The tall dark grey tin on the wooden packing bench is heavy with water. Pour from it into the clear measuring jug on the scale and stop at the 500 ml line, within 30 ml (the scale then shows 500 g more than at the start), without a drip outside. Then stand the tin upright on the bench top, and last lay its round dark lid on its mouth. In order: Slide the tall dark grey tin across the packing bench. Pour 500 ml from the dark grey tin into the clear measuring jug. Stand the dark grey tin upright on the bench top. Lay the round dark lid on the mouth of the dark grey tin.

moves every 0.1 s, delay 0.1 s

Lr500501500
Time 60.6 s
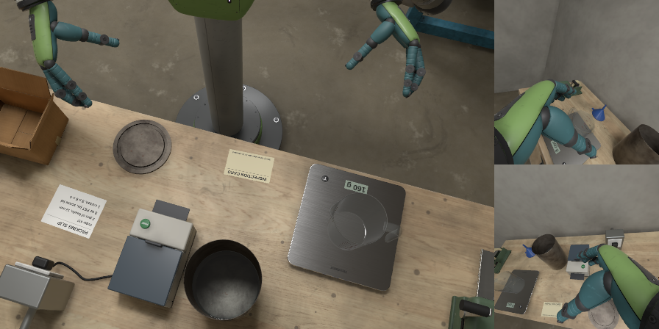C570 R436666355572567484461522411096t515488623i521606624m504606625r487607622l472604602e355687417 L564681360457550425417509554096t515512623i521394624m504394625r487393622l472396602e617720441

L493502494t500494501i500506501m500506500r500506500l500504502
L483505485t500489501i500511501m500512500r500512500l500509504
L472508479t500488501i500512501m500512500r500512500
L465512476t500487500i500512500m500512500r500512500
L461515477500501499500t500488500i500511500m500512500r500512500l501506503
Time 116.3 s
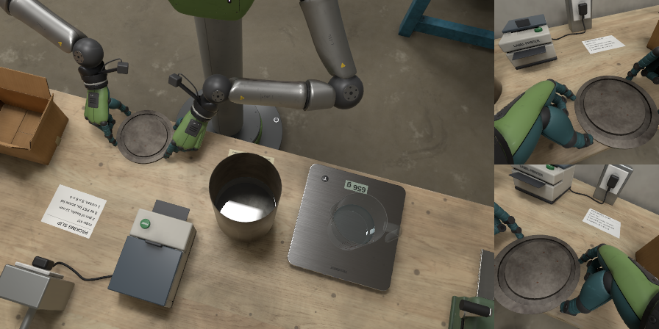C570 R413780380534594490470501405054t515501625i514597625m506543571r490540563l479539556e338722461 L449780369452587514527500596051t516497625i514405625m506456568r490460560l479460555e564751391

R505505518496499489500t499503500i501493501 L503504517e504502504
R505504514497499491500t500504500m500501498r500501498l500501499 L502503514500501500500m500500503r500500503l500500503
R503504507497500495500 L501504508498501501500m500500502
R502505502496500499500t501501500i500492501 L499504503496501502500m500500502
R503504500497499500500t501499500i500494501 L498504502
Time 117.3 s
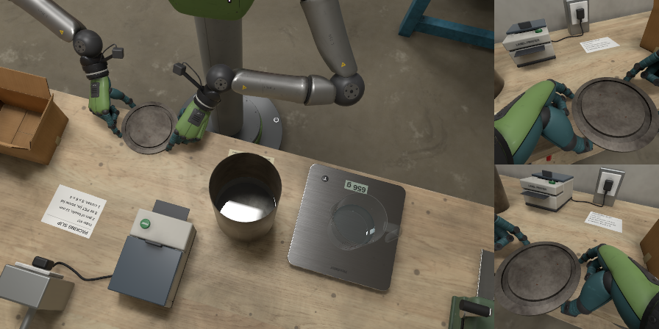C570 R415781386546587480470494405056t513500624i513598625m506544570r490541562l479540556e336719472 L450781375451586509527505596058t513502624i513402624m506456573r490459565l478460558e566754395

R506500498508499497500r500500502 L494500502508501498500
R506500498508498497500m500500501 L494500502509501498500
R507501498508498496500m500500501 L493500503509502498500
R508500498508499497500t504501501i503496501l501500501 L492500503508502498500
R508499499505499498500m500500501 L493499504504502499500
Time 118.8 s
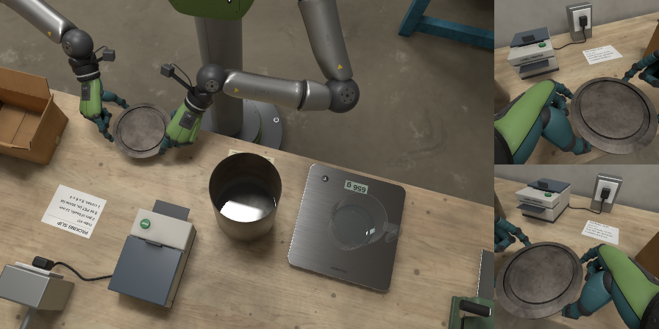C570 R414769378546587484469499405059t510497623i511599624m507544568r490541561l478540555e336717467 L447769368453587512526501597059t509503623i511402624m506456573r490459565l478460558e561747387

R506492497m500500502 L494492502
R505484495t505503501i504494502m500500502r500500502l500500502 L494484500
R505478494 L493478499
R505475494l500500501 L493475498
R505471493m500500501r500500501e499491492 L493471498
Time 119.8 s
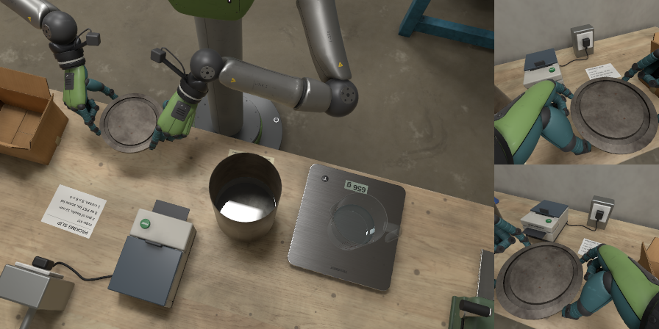C570 R414741372547587484469499405060t510496623i511599624m506544572r490541564l479539558e335710462 L446741362452587512526501597059t510503623i511402624m506456573r490459565l478460558e556733377

R515454489m500500501 L503454494
R520456488 L508456492500502501500
R526459485 L515460489
R532463482 L521463486
R538471478500497500500e521494444 L527471483e522482503
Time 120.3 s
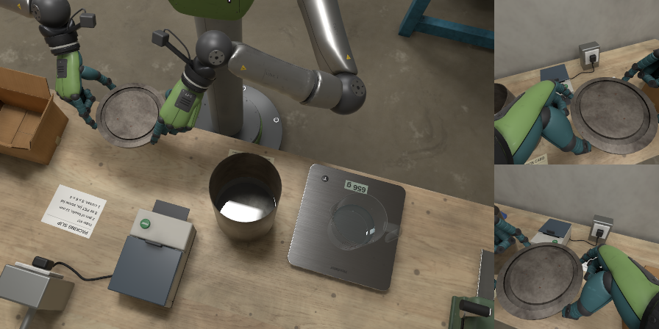C570 R421721366547587484469499405060t509496623i511599624m506544573r490541564l478539559e338708447 L453721356452587511526501597059t510503623i511402624m506456573r490459565l478460558e557723374

R542478476e526492444 L531478481
R545484475 L533484479500502501500
R546488474 L534488478
R547492473499497499500 L535492477
R546495473 L534495477
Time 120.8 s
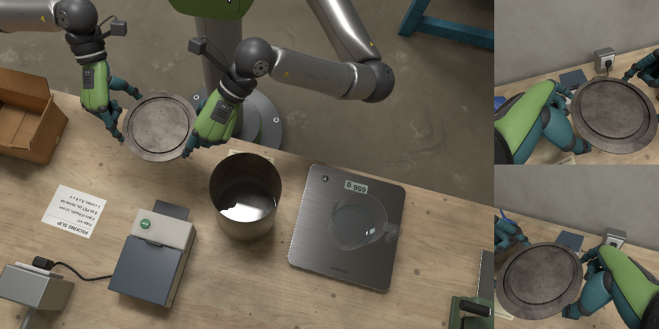C570 R441711353546587485470499405060t509496623i511599624m506544573r490541564l478539559e352705420 L473711344452587511525501597059t510503623i511402624m506456573r490459565l478460558e572717378

R545497474 L533497477
R546499474e537494467 L534499477500502501500
R546500473 L534501477
R544501474 L532502478
R540503476 L528503479500502500500
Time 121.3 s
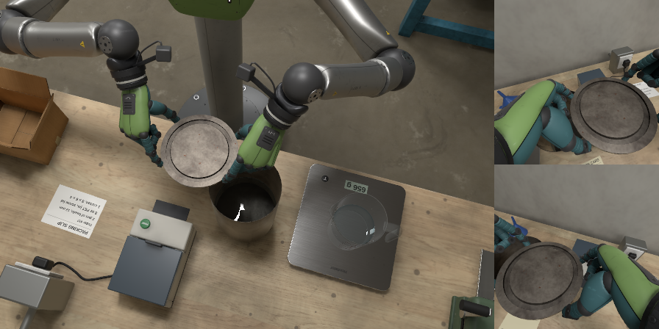C570 R462710339547587485471500404060t509496623i511599624m506544573r490541564l478539559e371703401 L495710329451587511525502597059t510503623i511402624m506456573r490459565l478460558e584717385

R538503478 L525505481
R534504480 L522505483
R531505483e526498488 L519505485
R528505485 L515505487
R525505487 L512506490
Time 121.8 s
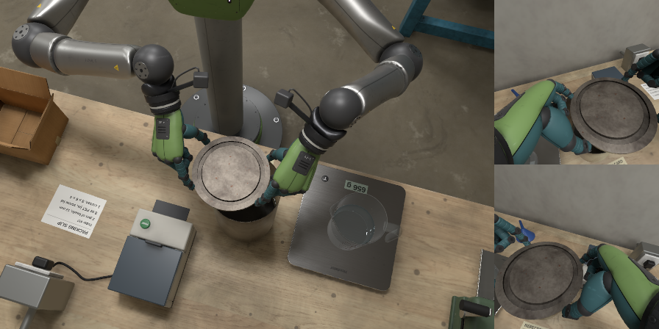C570 R477713327547587485471500404060t509496623i511599624m506544573r490541564l478539559e387702392 L510712318452587511524502597059t510503623i511402624m506456573r490459565l478460558e589717390

R521506489 L509507492
R518506492 L506507494
R513503496 L500504497
hold
hold
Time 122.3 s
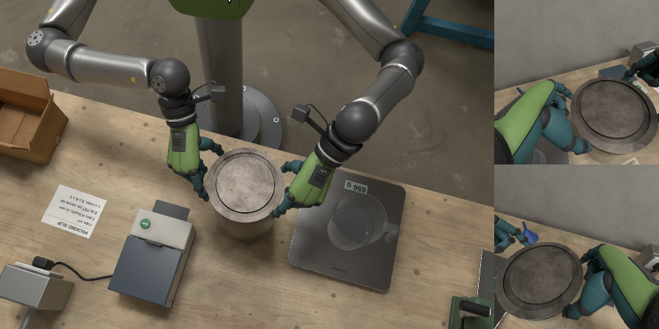C570 R484715323547587485471499404060t509496623i511599624m506544573r490541564l478539559e395702389 L517715314452587511524502597059t510503623i511402624m506456573r490459565l478460558e591718391

hold
R506503501 L493503503
R506506501 L493506503
R506508501 L493508503
R506508501 L493508504
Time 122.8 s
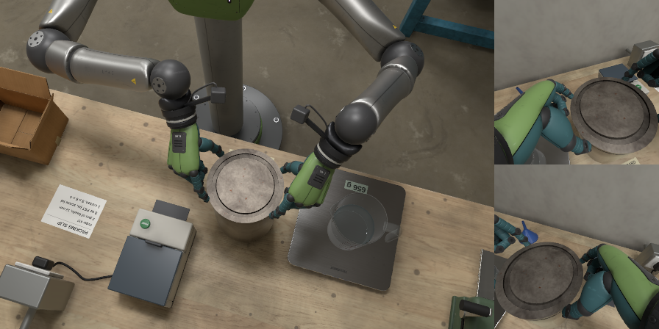C570 R484717323547587485470499404060t509496623i511599624m506544573r490541564l478539559e395703390 L517717314452587511524502597059t510503623i511402624m506456573r490459565l478460558e591718391

R506507501 L493507504
R506505501 L493505503
R506503501 L493504503
R505502501 L494503503
R502502502t506503501i504496501r500499501 L497502502t505497501i504506502m500500501l501500501
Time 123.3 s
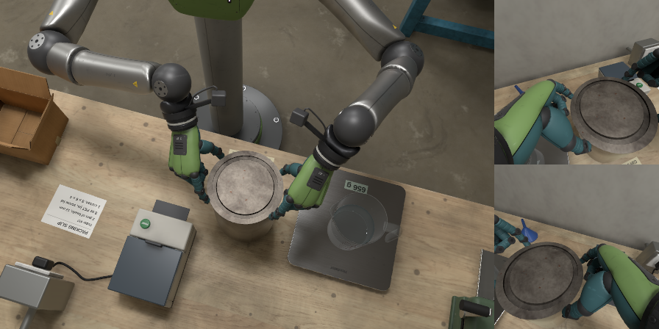C570 R484720323547587485470499404060t509496623i511599624m506544573r490541564l478539559e394705390 L517720314452587510524502597059t510503623i511402624m506456573r490459565l478460558e591720392

R498501503t506501501i504498501m500500501 L501501501t505500501i504503502
R492501504t505499501i504500501r500500501l500500501 L508501499t505502501i504500502m500500501r500500501
R486500505e485499506 L514500497t503500501i503501501m500500501e505496503
R479496508t501494500i501505500 L521496496501501500500t501505500i501495500e507493505
R476490512t500493499i500507499 L526491497t500508498i500492498
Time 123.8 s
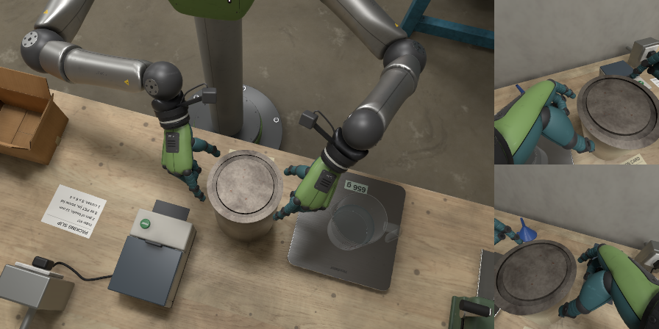C570 R479720325548587485472499404061t515495624i515599625m506544574r490540566l478539560e390706391 L521720313452587512526502597060t515504625i515402626m506457574r490459566l479461559e593719394

R477484519t500494499 L531485504t500507498
R480480526 L532480512t500504499
R486478534 L530478521
R493480537 L525479528
R499483539e490488505 L522483532
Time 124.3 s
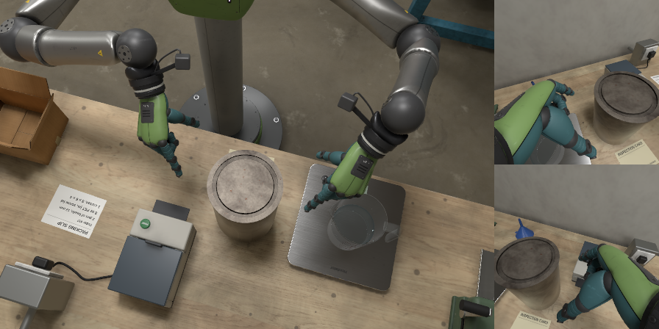C570 R468711339548587485472499404071t515488623i515604624m506544574r490541566l478539560e378703397 L537711319452587512526502596072t515513623i515394624m506457574r490459566l479461559e600715400

R503487537e494488503 L517488532
R504491532 L513491529
R504494526 L510494524
R503498514 L505498513
L501500504
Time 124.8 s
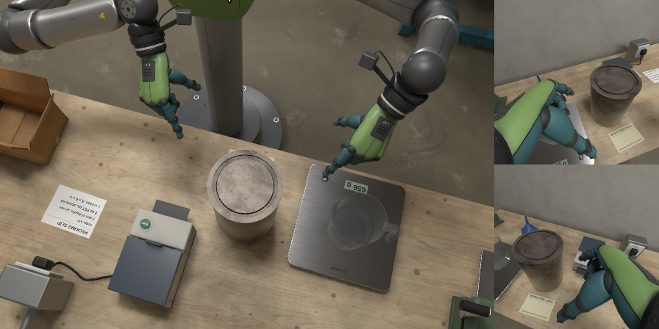C570 R470705356548587485472499404071t515488623i515604624m506544574r490541566l478539560e375698398 L545705334452587512526502596072t515512623i515394624m506457574r490459566l479461559e610709415

hold
hold
hold
hold
hold
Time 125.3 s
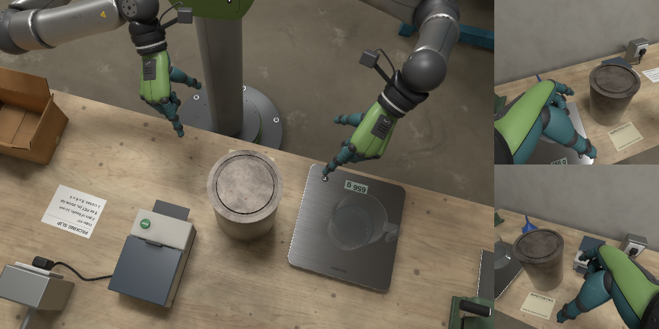C570 R470705356548587485472499404071t515488623i515604624m506544574r490541566l478539560e375698398 L545705335452587512527501596072t515512623i515394624m506457574r490459566l479461559e611709416

hold
hold
hold
hold
hold
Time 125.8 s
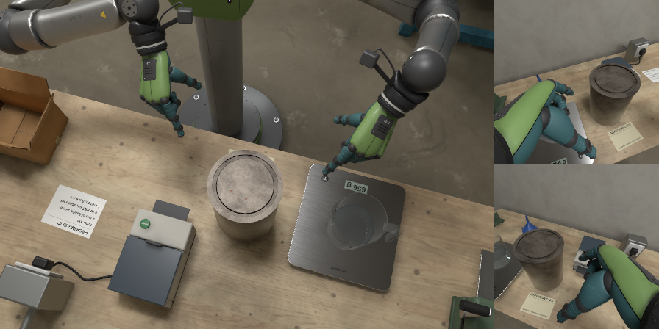C570 R470705356548587485472499404071t515488623i515604624m506544574r490541566l478539560e376698398 L545705335452587512527501596072t515512623i515394624m506457574r490459566l479461559e611709416

hold
hold
hold
hold
hold
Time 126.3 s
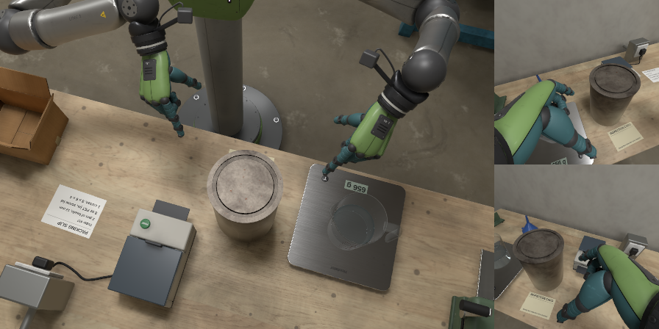C570 R470705356548587485472499404071t515488623i515604624m506544574r490541566l478539560e376698398 L545705335452587512527501596072t515512623i515394624m506457574r490459566l479461559e611709416

hold
hold
hold
hold
hold
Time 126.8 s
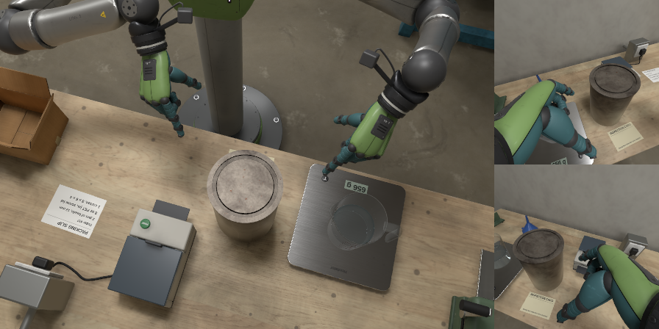C570 R470705356548587485472499404071t515488623i515604624m506544574r490541566l478539560e376698398 L545705335452587512527501596072t515512623i515394624m506457574r490459566l479461559e611709416

hold
hold
hold
hold
hold
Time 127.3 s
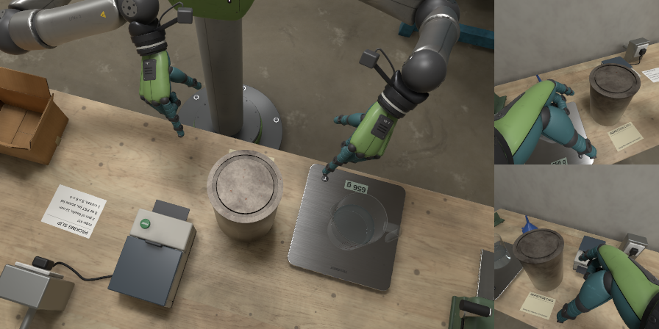C570 R470705356548587485472499404071t515488623i515604624m506544574r490541566l478539560e375698398 L545705335452587512527501596072t515512623i515394624m506457574r490459566l479461559e611709416

hold
hold
hold
hold
hold
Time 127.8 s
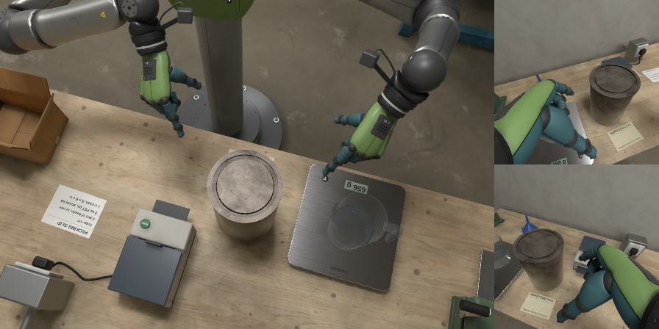C570 R470705356548587485472499404071t515488623i515604624m506544574r490541566l478539560e375698398 L545705335452587512527501596072t515512623i515394624m506457574r490459566l479461559e611709416

hold
hold
hold
hold
hold
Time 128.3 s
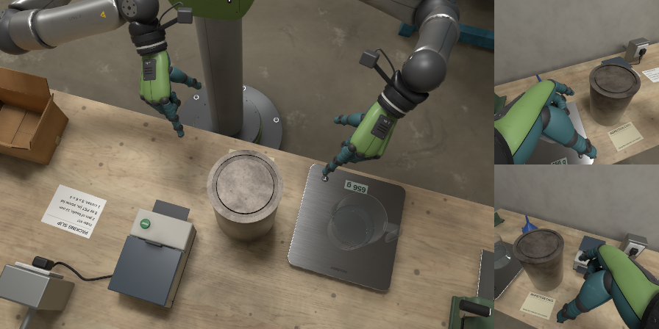C570 R470705356548587485472499404071t515488623i515604624m506544574r490541566l478539560e375698398 L545705335452587512527501596072t515512623i515394624m506457574r490459566l479461559e611709416

hold
hold
hold
hold
hold
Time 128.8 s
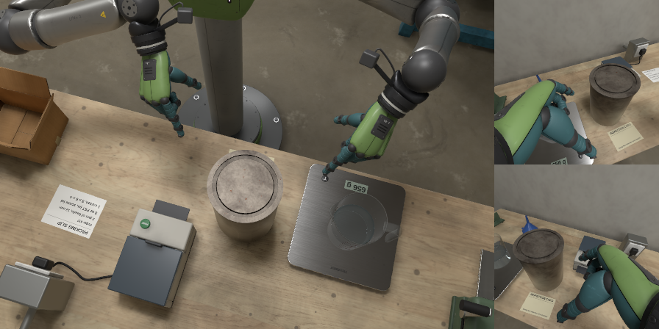C570 R470705356548587485472499404071t515488623i515604624m506544574r490541566l478539560e375698398 L545705335452587512527501596072t515512623i515394624m506457574r490459566l479461559e611709416

hold
hold
hold
hold
hold
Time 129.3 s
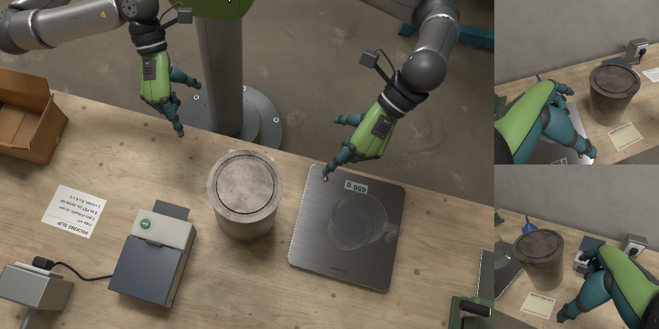C570 R470705356548587485472499404071t515488623i515604624m506544574r490541566l478539560e375698398 L545705335452587512527501596072t515512623i515394624m506457574r490459566l479461559e611709416

hold
hold
hold
hold
hold
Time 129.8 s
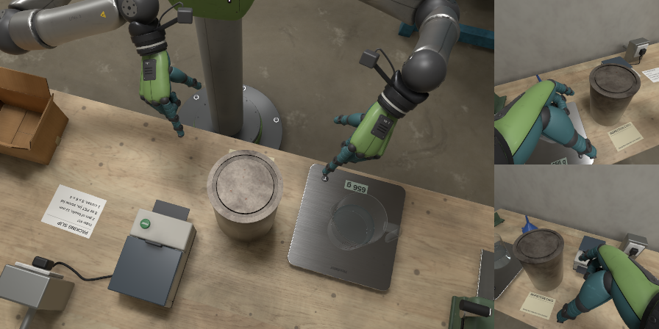C570 R470705356548587485472499404071t515488623i515604624m506544574r490541566l478539560e375698398 L545705335452587512527501596072t515512623i515394624m506457574r490459566l479461559e611709416

hold
hold
hold
hold
hold
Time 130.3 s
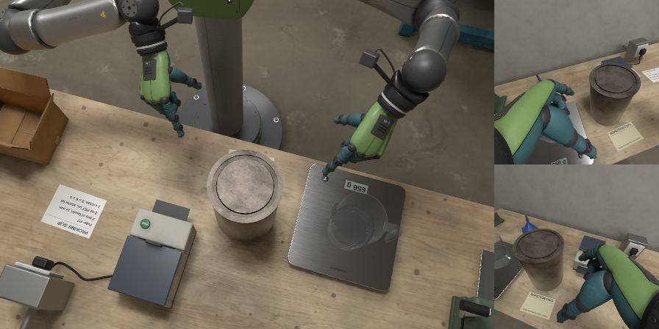C570 R470705356548587485472499404071t515488623i515604624m506544574r490541566l478539560e375698398 L545705335452587512527501596072t515512623i515394624m506457574r490459566l479461559e611709416

hold
hold
hold
hold
hold
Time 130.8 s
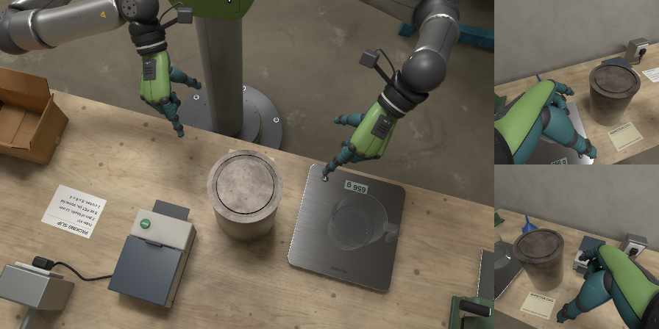C570 R470705356548587485472499404071t515488623i515604624m506544574r490541566l478539560e375698398 L545705335452587512527501596072t515512623i515394624m506457574r490459566l479461559e611709416

done
